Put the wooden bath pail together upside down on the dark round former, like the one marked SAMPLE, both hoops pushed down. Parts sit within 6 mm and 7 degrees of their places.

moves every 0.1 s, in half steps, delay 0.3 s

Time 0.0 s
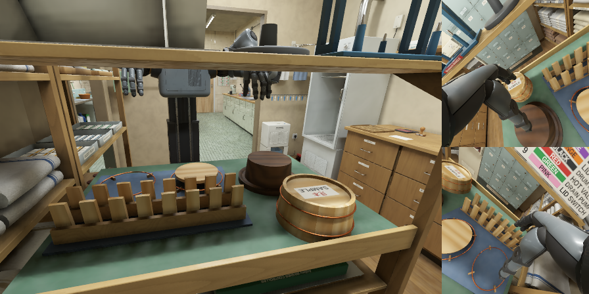C519 R424513436501600499530499405096t517487622i529606624m506607625r482607621e333470494 L528516439500600501469500595096t517513622i529394623m506393625r482393621e569495536

hold
B500500502
B498500508
B496500516
B495500525
R503498503 L503498503 B493500533
L503500503 B491500540
B490500546
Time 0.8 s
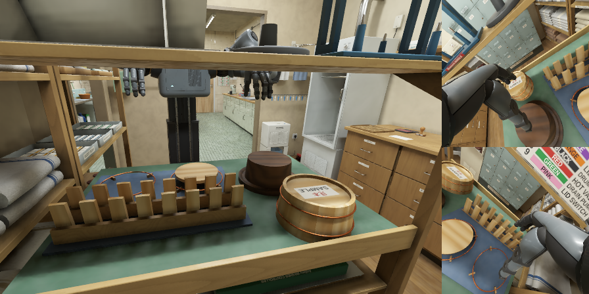C519 R426513436501600500532499405096t517487622i529606624m506607625r482607621e334470492 L531516441500600501468499595096t517513622i529394624m506393625r482393621e569495539

B489499552
L501498502 B487499559
B486499564
L501500504 B485499568
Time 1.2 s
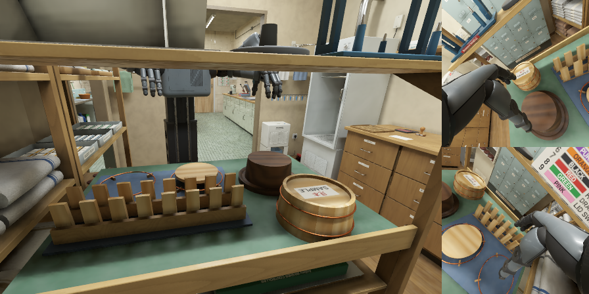C519 R440513438501600500543499410096t517487622i529606624m506607625r482607621e342470484 L543516456500600501457499590096t517513622i529394623m506393625r482393621e570495557

R502498501 B484499573
B483499577
B482499580
R499500502 L501498502 B481499582
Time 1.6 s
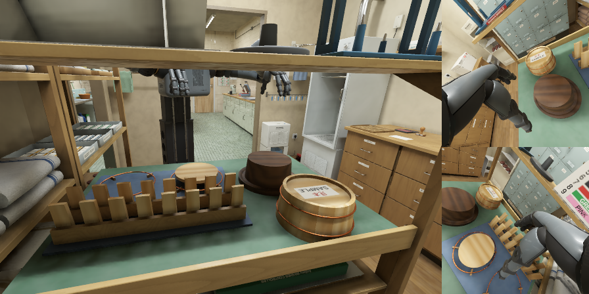C519 R461513446501600500559499419096t517487622i529606624m506607625r482607621e357470472 L559516482500600501441499581096t517513622i529394623m506393625r482393621e567495587

B481498585
B481498586
B482498585
B482498582
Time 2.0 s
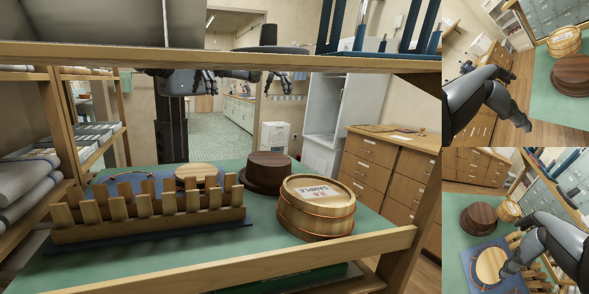C519 R486513460501600500576499435096t517487622i529606624m506607625r482607621e378471461 L572516519500600501424499565096t517513622i529394623m506393625r482393621e555495622

B482498581
L498500499 B482498579
B483498576
B484499572
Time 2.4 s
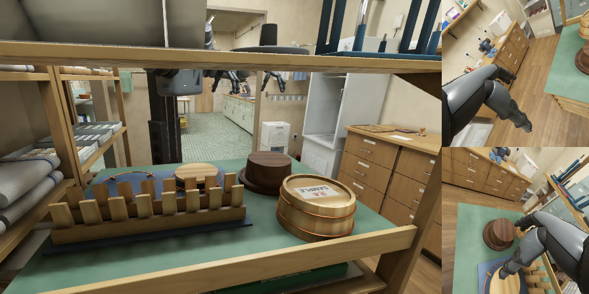C519 R507513483501600500590499457096t517487622i529606623m506607625r482607621e403471455 L576516561500600500410499543096t517513622i529394623m506393625r482393621e533495657

B485499567
B486499563
B487499559
R499500498 L499500498 B488499552
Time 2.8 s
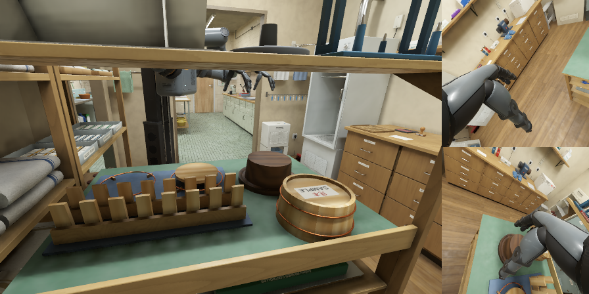C519 R521513507501600500598499479096t517487622i529606623m506607625r482607621e426471456 L570516599500600500402500521096t517513622i529394623m506393625r482393621e506495682

R499500498 L499500498 B490499545
B492499538
B493499531
L503500497 B495499524
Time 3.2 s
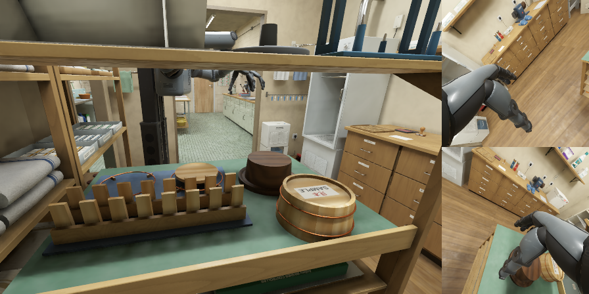C519 R528513527501600501600499496096t517487622i529606623m506607625r482607621e443471460 L560516626500600500400500503096t517513622i529394623m506393625r482393621e482495697

R499500498 B497499516
R499500496 L501500496 B498499508
B503499502
B513499500
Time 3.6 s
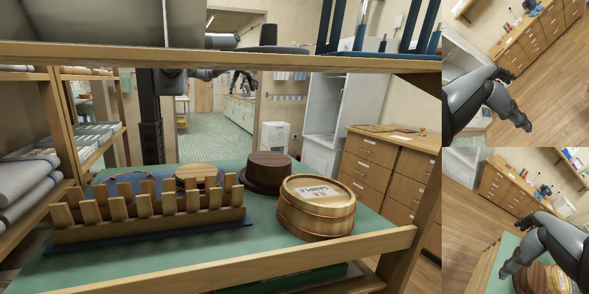C519 R530513538501600501600499506096t517487622i529606624m506607625r482607621e452471464 L552516640500600500400500494096t517513622i529394623m506393625r482393621e468495703

L504500499 B525499501
B536500504
B547500507
B555500506
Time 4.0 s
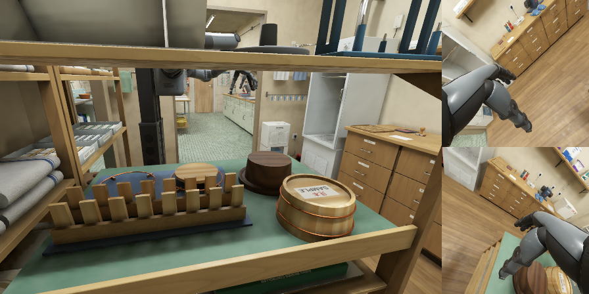C519 R531512538501600501600499507096t517487622i529606624m506607625r482607621e454470464 L552515640500600500400500493096t517513622i529394623m506393625r482393621e470495703

B560500504
B563501503
B563501503
B561501502
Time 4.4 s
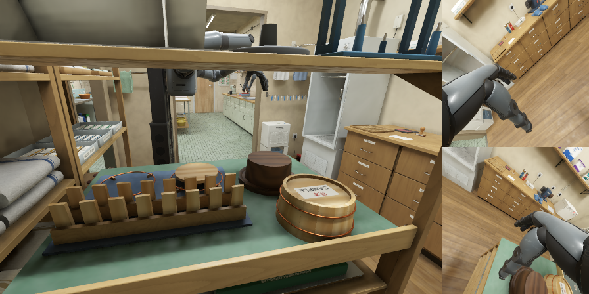C519 R551513540501600501600499507096t517487622i529606624m506607625r482607621e473470465 L573516642500600500400500493096t517513622i529394623m506393625r482393621e489495704

B556501501
B548501501
B538501500
B527501499
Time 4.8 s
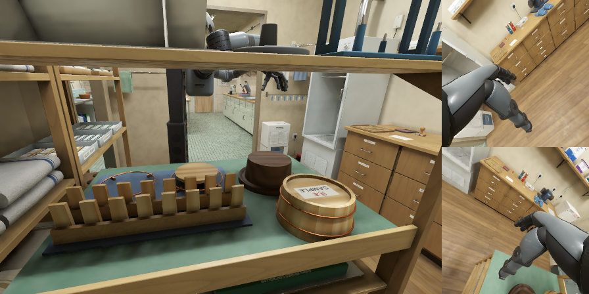C519 R578513542501600501600499507096t517487622i529606623m506607625r482607621e500470467 L600516644499600500400499493096t517513622i529394623m506393625r482393621e515495706

B515501499
B505501497
B500501491
B500501483
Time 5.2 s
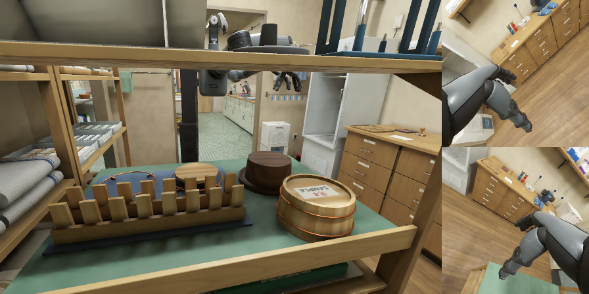C519 R596513544500600501600500507096t517487622i529606623m506607625r482607621e518470468 L617516646499600500400499492096t517513622i529394623m506393625r482393621e532495707

B502501475
L505502496 B504500469
B504500462
R501502498 B505500456
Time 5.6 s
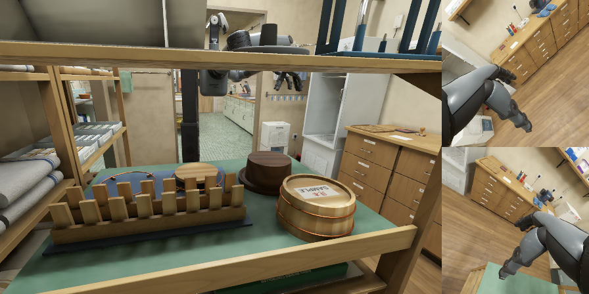C519 R595512541501600501600499506096t517487622i529606623m506607625r482607621e517470468 L618515643500600500400500494096t517513622i529394623m506393625r482393621e535495706

B506500450
B506500444
L499500498 B506500438
R499500498 B507500433
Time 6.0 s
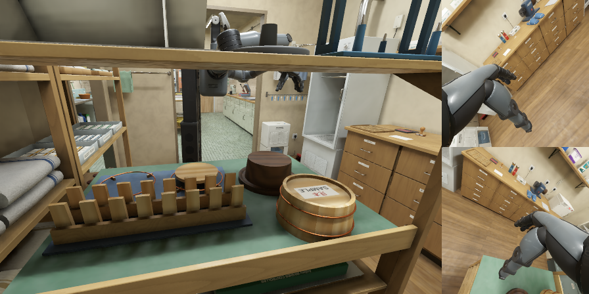C519 R592513528501600501600499495096t517487622i529606623m506607625r482607621e505470464 L626516627499600500400499505096t517513622i529394623m506393625r482393621e549495699

B508500429
R499500498 L499498498 B509500424
B509500421
B509500418
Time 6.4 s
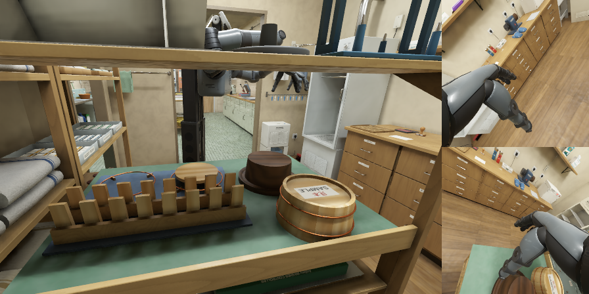C519 R581513509501600500597499477096t517487622i529606623m506607625r482607621e484470461 L632516600500600500403499523096t517513622i529394623m506393625r482393621e570495684

L498500499 B509500415
B510500413
B510500413
B510500413
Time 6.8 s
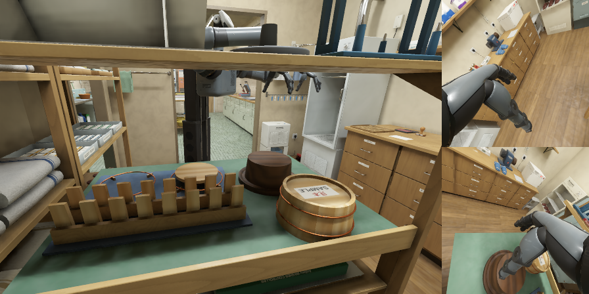C519 R563513487501600500590499456096t517487622i529606623m506607625r482607621e458469462 L634516564500600501410499544096t517513622i529394623m506393625r482393621e593495660

R498500501 B510500413
B509500414
B509500417
B509500420
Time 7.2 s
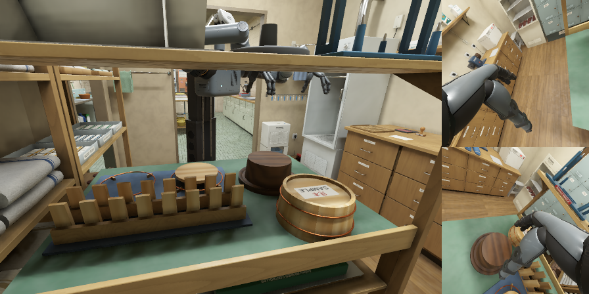C519 R539513468501600500576499434096t517487622i529606623m506607625r482607621e431469471 L626516525500600501424499565096t517513622i529394623m506393625r482393621e610495628

B509500423
B508500427
B508500432
B508500437
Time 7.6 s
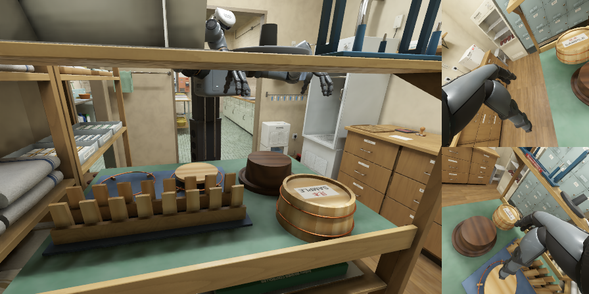C519 R510513456501600500558499418096t517487622i529606623m506607625r482607621e407469485 L609516490500600501442499582096t517513622i529394623m506393625r482393621e619495595

R501498502 B507500443
L502500501 B506500449
B505500456
R502500501 B504500463
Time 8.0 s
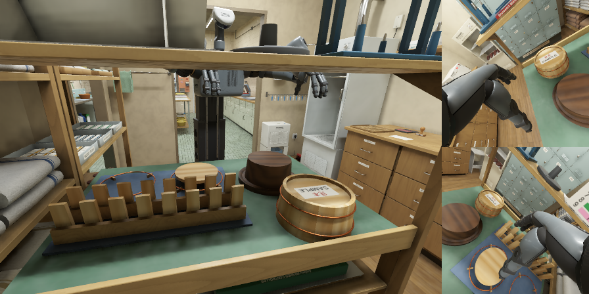C519 R486513452501600500540499408096t517487622i529606623m506607625r482607621e390469501 L590516466500600501460499592096t517513622i529394623m506393625r482393621e620495565

B503500471
B503500479
L502500501 B502500487
R504498499 L505500503
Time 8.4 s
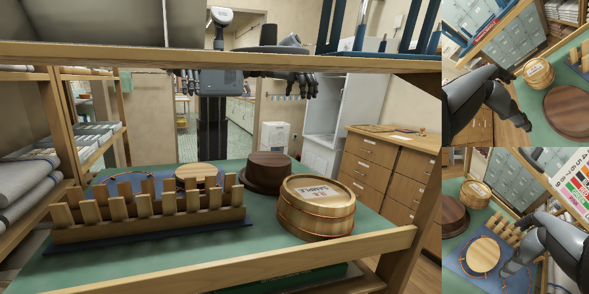C519 R469513452501600499527499404096t517487622i529606623m506607625r482607621e381469514 L574516451500600501473499596096t517513622i529394623m506393625r482393621e618495546

B508500500
B521500501
B532500499
B533500496
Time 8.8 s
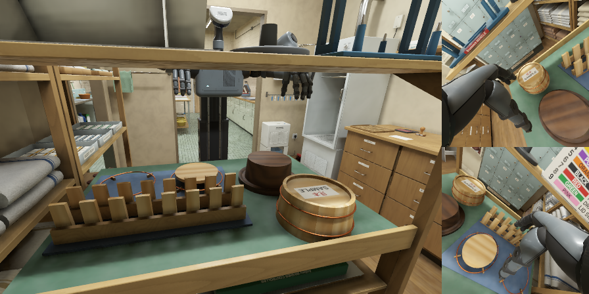C519 R464513452501600499523499403096t517487622i529606623m506607625r482607621e378470518 L568516447500600501477499597096t517513622i529394623m506393625r482393621e616495540

B524500496
hold
hold
hold
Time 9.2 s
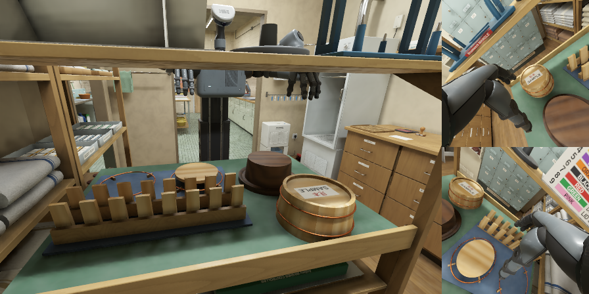C519 R468513441501600499523499403096t517487622i529606623m506607625r482607621e381470505 L572516437500600500476500597096t517513622i529394623m506393625r482393621e619495531

hold
hold
hold
hold
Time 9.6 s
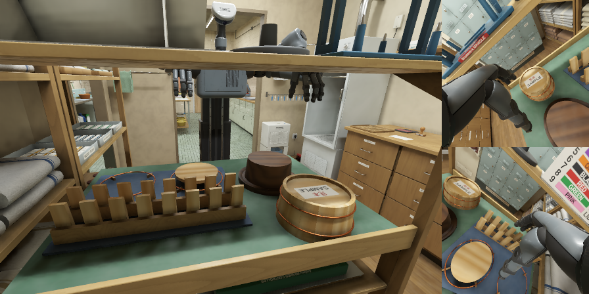C519 R467513437501600500522500402096t517487622i529606623m506607625r482607621e381469505 L571516432500600501477499597096t517513622i529394623m506393625r482393621e620495527

R499502498
hold
hold
hold
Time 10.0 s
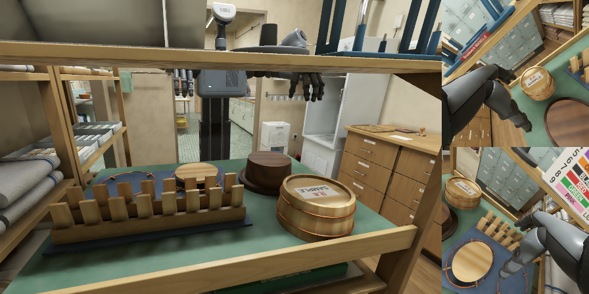C519 R468513438501600500523500403096t517487622i529606623m506607625r482607621e381470504 L572516433500600501477499597096t517513622i529394623m506393625r482393621e620495527

R503504495501502498500
R507506496504504493500
R512506505507508488500
R518506512510512483500
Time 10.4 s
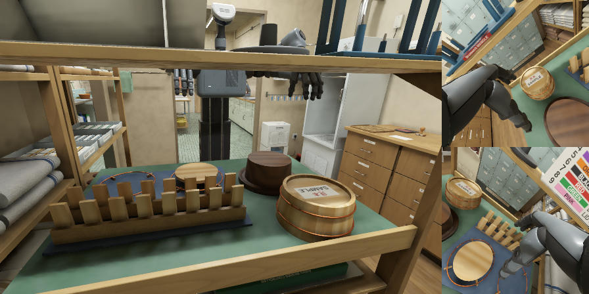C519 R467512440501600499523499403096t517487622i529606623m506607625r482607621e381470504 L572515435500600500477500597096t517513622i529394623m506393625r482393621e620495527

R523510514514516477500e498504499
R528512513519520470500 L500500500
R532512512521524465500e499502502
R537512513525528462500e498504501
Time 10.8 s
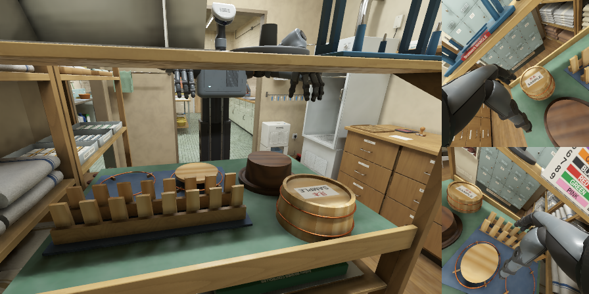C519 R470514440508600503518501402096t517487622i529606623m506607625r482607621e381471503 L572516434500600501477499597096t517513622i529394623m506393625r482393621e620495527

R538510517530534459500e498506501
R540508516535540455500e499508498
R541506514541544451500e501510498
R542502509546548450500e499508498
